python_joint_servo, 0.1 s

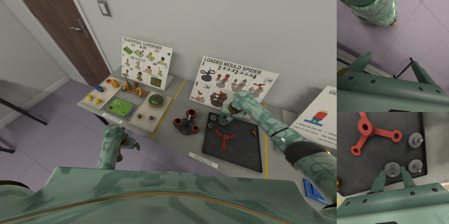R joints 35 36 -41 72 77 -99 71, 475 -333 36, 0 1 -100, 37 93 1, 42. L joints -12 -3 2 112 39 -120 37, 278 244 4, 0 0 -100, 0 100 0, 110. Torso joints 435. Base. Camera 107 4 659, 55 3 -83, 5 -100 0
right.servo_j([0.616, 0.621, -0.709, 1.262, 1.344, -1.720, 1.239])
right.gripper.move(0.042)
left.servo_j([-0.203, -0.046, 0.043, 1.952, 0.676, -2.088, 0.653])
left.gripper.move(0.110)
torso.move(0.435)
base.move(0.000, 0.000, 0.000)

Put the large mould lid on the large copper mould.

right.servo_j([0.613, 0.612, -0.711, 1.242, 1.325, -1.695, 1.221])
